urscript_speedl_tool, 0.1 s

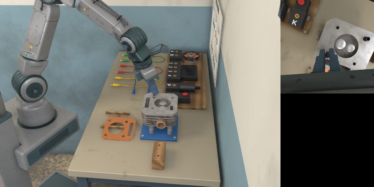R 33 630 1027, 30 95 10, 33 0 -94, 8. Base. Camera 1619, -2 53 85, 100 3 0

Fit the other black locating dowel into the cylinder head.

speedl(in_tool([-0.013, -0.004, 0.029, 0.00, 0.00, 0.00]), a=5)
rq_move(255)
set_base([0.000, 0.000, 0.00])
